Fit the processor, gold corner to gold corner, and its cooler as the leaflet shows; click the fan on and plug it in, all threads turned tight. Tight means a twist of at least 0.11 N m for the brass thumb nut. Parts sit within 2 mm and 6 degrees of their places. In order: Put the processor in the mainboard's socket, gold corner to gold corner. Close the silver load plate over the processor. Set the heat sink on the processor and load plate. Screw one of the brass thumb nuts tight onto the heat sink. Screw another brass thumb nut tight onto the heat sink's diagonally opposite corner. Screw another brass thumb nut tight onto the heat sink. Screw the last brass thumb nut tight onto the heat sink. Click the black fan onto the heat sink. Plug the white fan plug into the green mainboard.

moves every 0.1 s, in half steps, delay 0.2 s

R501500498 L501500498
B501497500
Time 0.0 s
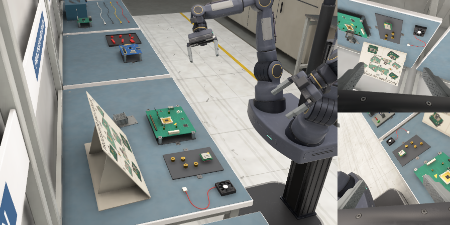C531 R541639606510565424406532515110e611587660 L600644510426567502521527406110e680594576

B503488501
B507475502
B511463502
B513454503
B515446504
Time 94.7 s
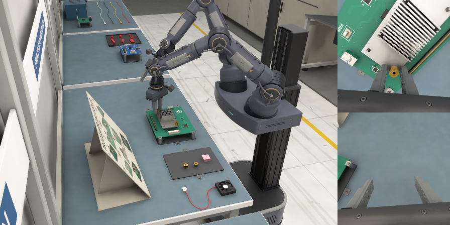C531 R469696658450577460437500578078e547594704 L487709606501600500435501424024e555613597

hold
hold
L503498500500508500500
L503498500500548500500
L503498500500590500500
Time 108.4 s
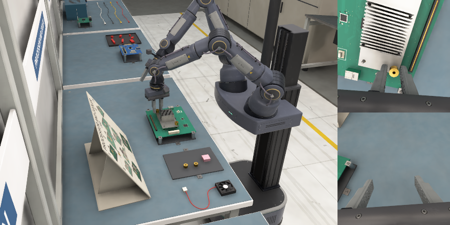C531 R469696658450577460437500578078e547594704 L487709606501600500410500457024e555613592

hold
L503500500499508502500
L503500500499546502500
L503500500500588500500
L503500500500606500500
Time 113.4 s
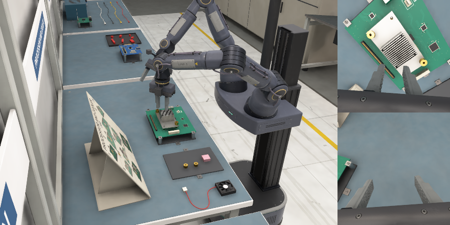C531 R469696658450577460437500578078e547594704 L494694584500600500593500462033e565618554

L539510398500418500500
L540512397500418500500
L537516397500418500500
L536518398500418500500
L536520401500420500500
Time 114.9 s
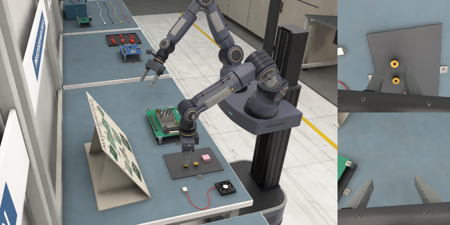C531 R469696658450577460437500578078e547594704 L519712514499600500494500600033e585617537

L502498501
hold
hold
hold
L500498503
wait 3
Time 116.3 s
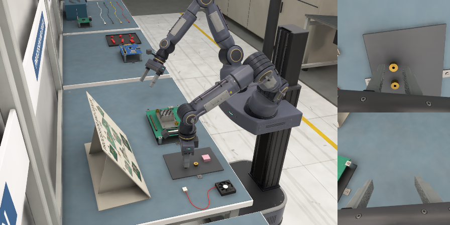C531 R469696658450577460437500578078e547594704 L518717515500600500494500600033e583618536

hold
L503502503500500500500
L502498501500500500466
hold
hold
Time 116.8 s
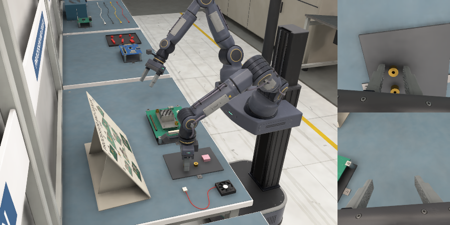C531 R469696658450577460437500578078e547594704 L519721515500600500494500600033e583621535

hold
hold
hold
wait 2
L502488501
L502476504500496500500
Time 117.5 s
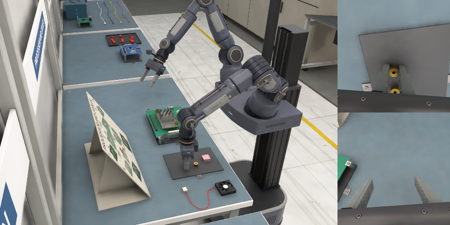C531 R469696658450577460437500578078e547594704 L519721515500600500494500600017e583621535

L500462516500484500500
L496452531500470500500
L491446556498456499500
L488450577498444499500
L485454593500438500500
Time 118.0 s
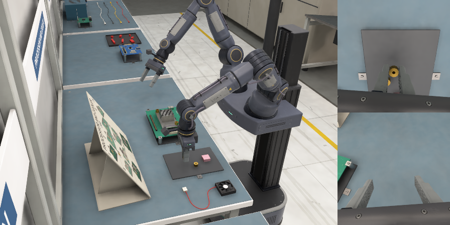C531 R469696658450577460437500578078e547594704 L518712520500600500478500597017e584616538

L486460594501438498500
L485464596501436498500
L482468599500434500500
L482470599500436500500
L484472600500436500500
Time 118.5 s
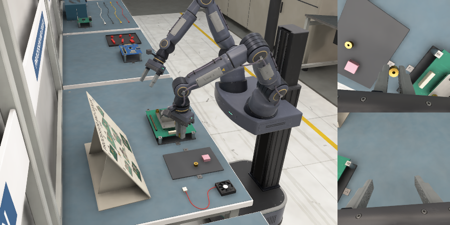C531 R469696658450577460437500578078e547594704 L513701545501600500427501569017e582606551

L485476599502436501500e486484543
L482478602502434501500e482488545
L482482599500436500500e478492550
L484486600500436500500
L484490600500436500500
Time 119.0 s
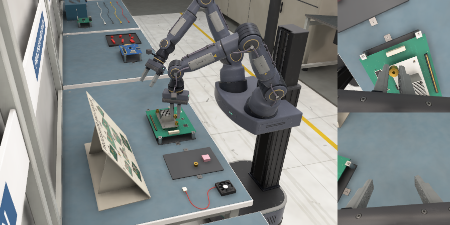C531 R469696658450577460437500578078e547594704 L508694573500600500401500514017e578600565

L484494603500436500500
L482504602500436500500
L483514595502438501500
L488526574502446501500
L495536549499458502500
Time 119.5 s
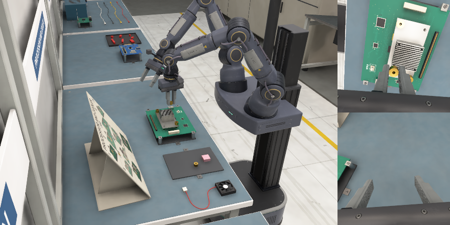C531 R469696658450577460437500578078e547594704 L503694600501600500411501455017e571599582

L497534524500472500500
L502524507502486501500
L501510498
hold
L503498500500500500500
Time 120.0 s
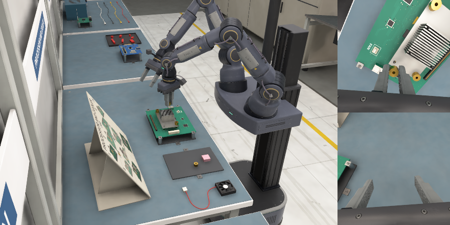C531 R469696658450577460437500578078e547594704 L501702610500600500427500432017e566602591

hold
L503500500
L501506498
L501514498
L501520498498500499500
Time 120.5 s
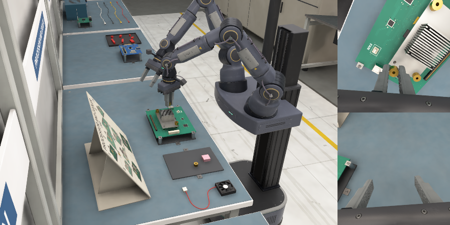C531 R469696658450577460437500578078e547594704 L501702610500600501427500432017e566602591

L504524498
L503520500
L501512498
L501508498
L503508500500506500500
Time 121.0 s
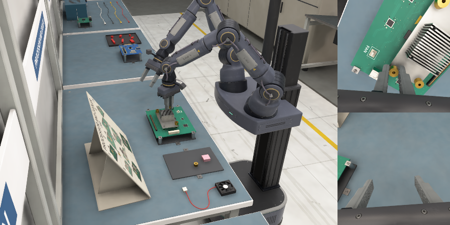C531 R469696658450577460437500578078e547594704 L501708610501600500427500432017e563604592

L503504500500546500500e493508478
L503504500500588500500
L503504500502606501500
L503504500502612501500
L501504498500612500500
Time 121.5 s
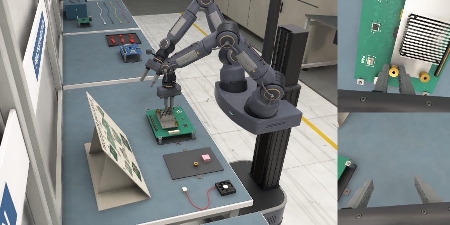C531 R469696658450577460437500578078e547594704 L501709610500600499405500469017e562606589

L501502498500614500500
L501502498500614500500e490520460
L500502500500612500500
L500502500502610501500
L500502500502612501500
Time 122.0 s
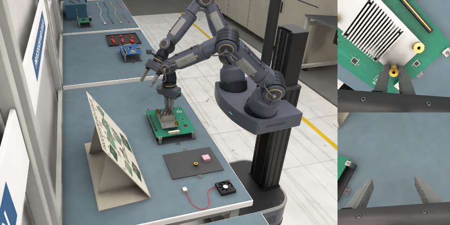C531 R469696658450577460437500578078e547594704 L501709610500600499426500567017e561609579

L500502500500612500500
L500502500500610500500
L500502500502614501500e489526467
L500502500502612501500
L500502500500612500500
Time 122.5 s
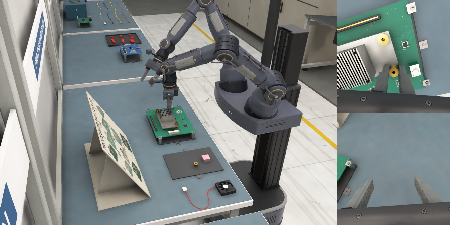C531 R469696658450577460437500578078e547594704 L501709610500600500521500598017e559613571

L502502501500612500500
L500502503502612501500e491530474
L500502503502612501500
L502502501500614500500
L502502501500612500500
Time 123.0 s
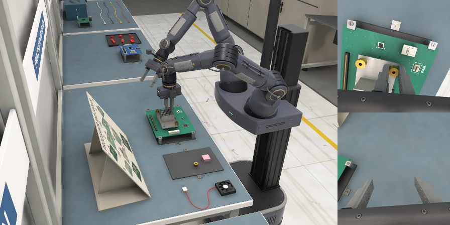C531 R469696658450577460437500578078e547594704 L501709609500600500595500531017e557620564

L502502501502612501500e490530478
L502502501502610501500
L502502501500612500500
L502502501500612500500
L502502501500612500500e492534482
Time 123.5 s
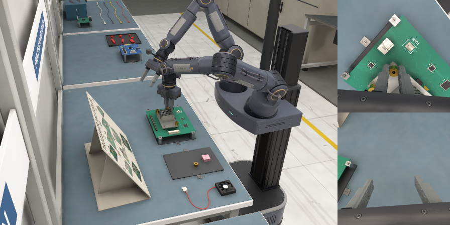C531 R469696658450577460437500578078e547594704 L501709609500600500575500433017e556626559

L503502500500606500500
L503502500500566500500
L503502500500524500500
hold
hold
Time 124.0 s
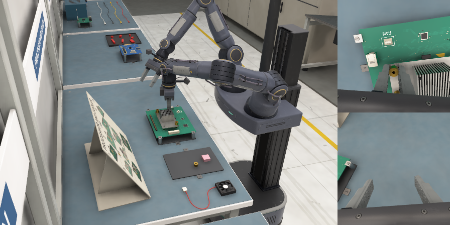C531 R469696658450577460437500578078e547594704 L501709610500600500503500400017e554632555

L503502500500500500510
L503502500500500500507
hold
hold
L503498500500494500500
L503498500500454500500
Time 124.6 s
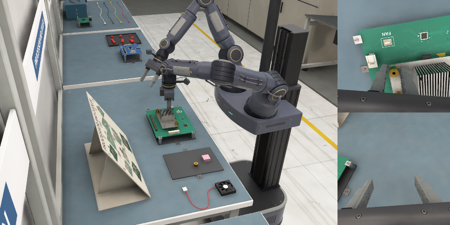C531 R469696658450577460437500578078e547594704 L501709610500600500502500400024e554632555

L500498500500412500500
L500498500500392500500
L503498500500390500500e505482510
L503498500502390501500
L503498500500390500500
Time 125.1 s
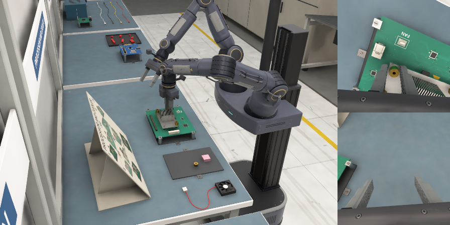C531 R469696658450577460437500578078e547594704 L501709610501600500563500422024e555628558

L503498500500388500500
L502498501500390500500
L503498500500390500500e504484517
L501498498500388500500
L501500498500390500500
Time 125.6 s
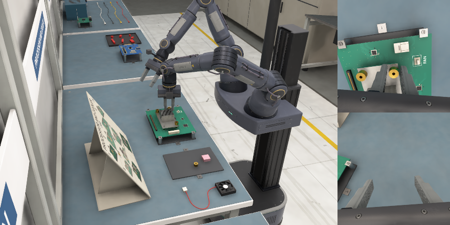C531 R469696658450577460437500578078e547594704 L501709610500600500599500515024e557622562

L500498500500392500500
L503498500500392500500
L503498500500390500500
L503498500500388500500e504484522
L503498500500388500500
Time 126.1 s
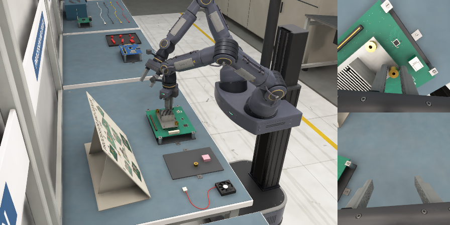C531 R469696658450577460437500578078e547594704 L501709610500600500537500593024e558616568

L501500498500388500500
L503498500500388500500
L503498500500390500500
L503498500500392500500
L503498500500390500500e503488527
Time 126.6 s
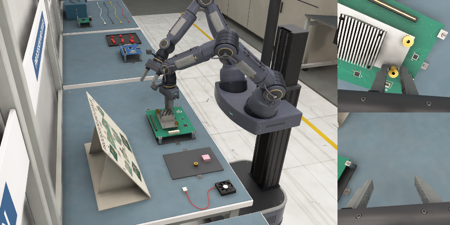C531 R469696658450577460437500578078e547594704 L501709610500600500437500577024e560611576

L503500500499392502500
L503500500500392500500
L503498500500392500500
L501498498500390500500
L503500500500398500500e503496527
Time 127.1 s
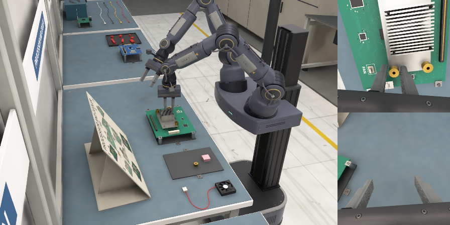C531 R469696658450577460437500578078e547594704 L501709610501600500401501484024e561607585

L503500500499434502500
hold
hold
L501498498500500500476
hold
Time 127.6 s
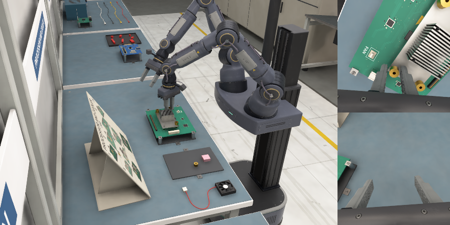C531 R469696658450577460437500578078e547594704 L501709610500600499427500431024e562605591

hold
hold
hold
hold
L503498500502508501500
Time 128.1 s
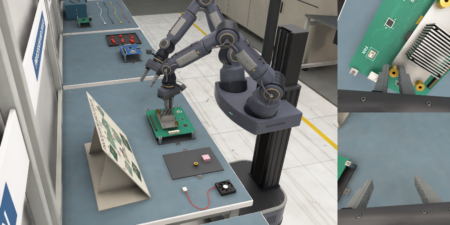C531 R469696658450577460437500578078e547594704 L501709610501600499427500431017e562605591

L503498500502548501500
L503498500500588500500
L503498500500606500500
L503498500500610500500
L501498498500610500500
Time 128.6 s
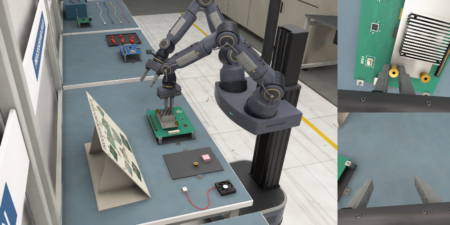C531 R469696658450577460437500578078e547594704 L501709610500600499405500469016e562606588

L501498498500610500500e490518460
L501498498500612500500
L500498500500612500500
L500498500500610500500
L500498500500610500500
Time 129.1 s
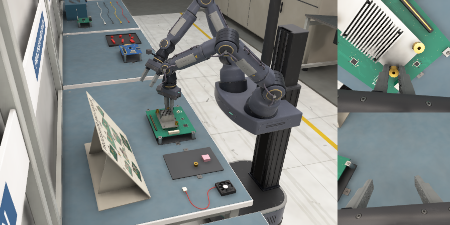C531 R469696658450577460437500578078e547594704 L501709610500600499426500568016e560609578

L500498500500608500500
L500498500500612500500e491524468
L500498500500608500500
L500500500500610500500
L500500500500612500500
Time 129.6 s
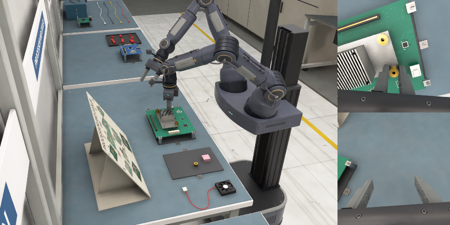C531 R469696658450577460437500578078e547594704 L501709610500600500521500598016e559614570

L500500503500610500500
L500500503500610500500e491528474
L500500503502610501500
L502500501502610501500
L502500501500608500500
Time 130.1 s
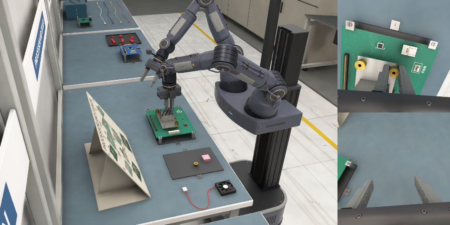C531 R469696658450577460437500578078e547594704 L501709609500600500596500529016e557620563

L502500501500612500500
L502500501500610500500e492530482
L502500501500608500500
L502500501500612500500
L502500501500612500500
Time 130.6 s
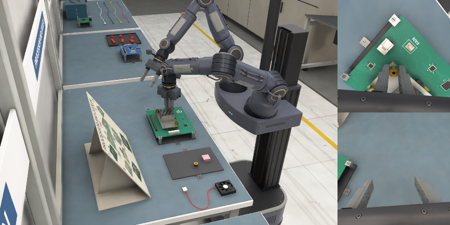C531 R469696658450577460437500578078e547594704 L501709609500600500574500433016e555627558

L503500500500604500500e493528486
L503500500500566500500
hold
hold
hold
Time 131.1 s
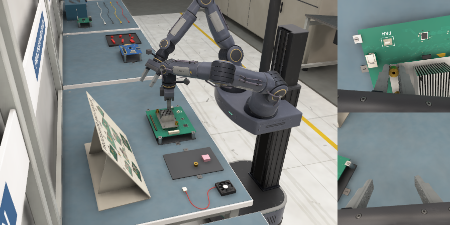C531 R469696658450577460437500578078e547594704 L501709610500600500502500400016e554633555

hold
L503500500500500500510
L503500500500500500508
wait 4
L503498500500492500500
L502498501500454500500
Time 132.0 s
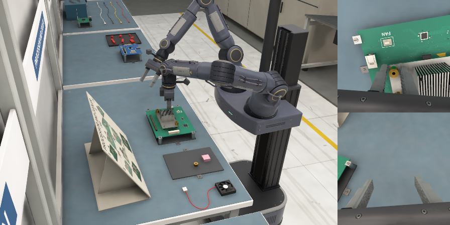C531 R469696658450577460437500578078e547594704 L501710610500600500502500400024e554633555

L502498501500412500500
L502496501502392501500
L503498500500390500500e505482510
L501498498500388500500
L501498498500390500500
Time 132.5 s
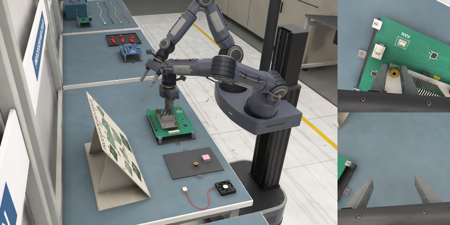C531 R469696658450577460437500578078e547594704 L501710610500600500563500422024e555629557

L503498500500392500500
L503498500500390500500e504480517
L503498500500388500500
L501498498500390500500
L502498501500390500500
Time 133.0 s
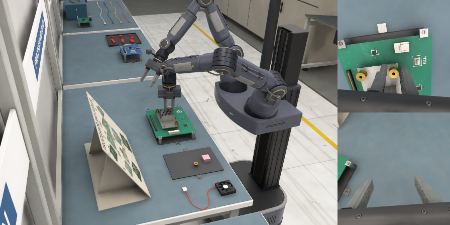C531 R469696658450577460437500578078e547594704 L501709610500600500599500515024e556623562

L503498500500388500500e504482520
L501498498500388500500
L503500500500392500500
L502498501500390500500
L503498500500390500500
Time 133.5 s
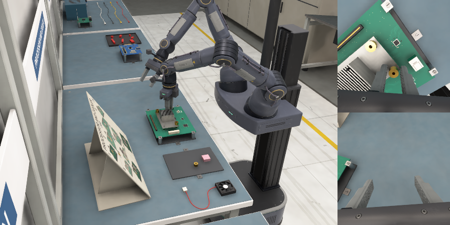C531 R469696658450577460437500578078e547594704 L501710610500600500536500593024e558617568

L501498498502388501500
L503498500500388500500e504486525
L503498500500392500500
L501498498500388500500
L503498500500390500500
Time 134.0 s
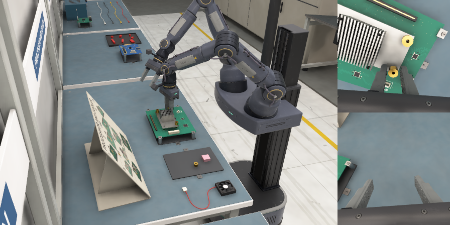C531 R469696658450577460437500578078e547594704 L501709610500600500437500578024e560611576

L503498500500390500500
L503498500500390500500e503490530
L501498498500388500500
L503500500500388500500
L503500500500396500500
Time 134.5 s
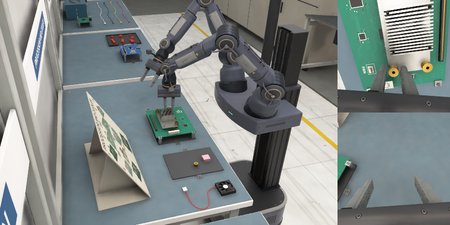C531 R469696658450577460437500578078e547594704 L501709610500600500401500485024e561607584

L503498500500438500500
hold
hold
L503500500499500502476
hold
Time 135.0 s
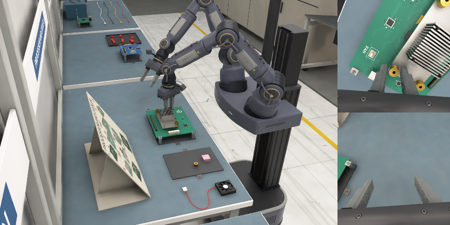C531 R469696658450577460437500578078e547594704 L501709610501600500427500431024e562605591

hold
L503498497
hold
hold
L503498500501508498500
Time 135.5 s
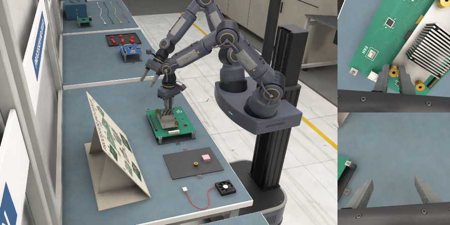C531 R469696658450577460437500578078e547594704 L501709610500600499427500431017e562605592

L503498500501546498500
L503498500500588500500e493510465
L503498500500606500500
L501498498500610500500
L501498498500608500500
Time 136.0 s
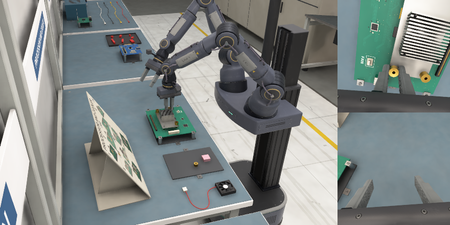C531 R469696658450577460437500578078e547594704 L501709610500600499404500470017e562606588

L501498498500610500500
L501498498500608500500e492518464
L501498498500610500500
L500498500500610500500
L500498500500612500500
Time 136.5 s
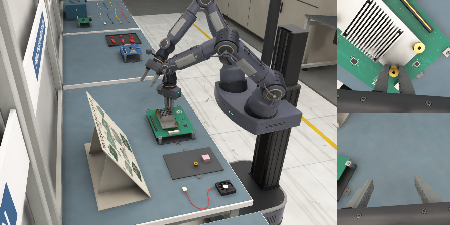C531 R469696658450577460437500578078e547594704 L501709610500600499426500567017e560609578

L500498500500612500500
L500498500500610500500e491524468
L500498500500610500500
L499498502500612500500
L499498502500610500500
